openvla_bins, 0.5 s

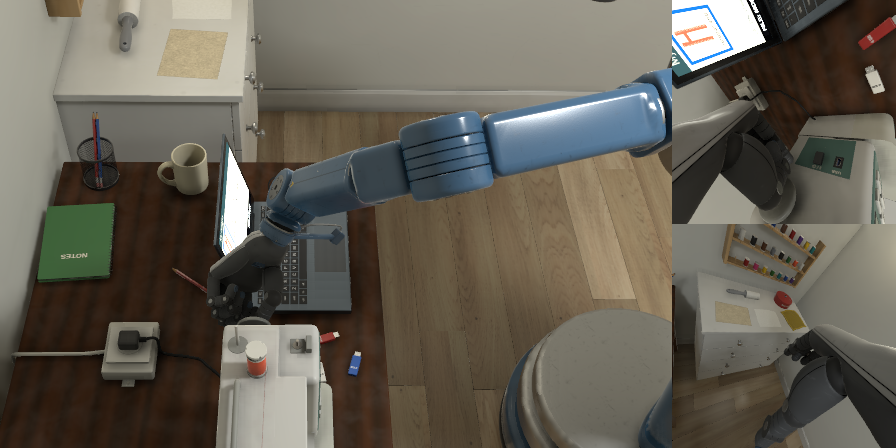R 129 -587 1980, -3 66 75, -73 -53 44, 136, tips 21 -15 175, 30 148 177, 6 149 178, -18 150 173, -40 147 146. L -161 211 1628, -7 94 -33, 69 -19 -69, 0, tips 30 -63 114, 24 -68 177, 9 -62 105, -14 -57 94, -32 -55 85. Camera 2286, 3 -66 -75

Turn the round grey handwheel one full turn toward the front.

131 126 129 128 128 128 255 128 128 128 128 128 128 128 128 128 128 128 128 128 128 128 121 92 82 127 128 128 0 128 128 128 128 129 128 128 128 128 128 128 128 128 128 128
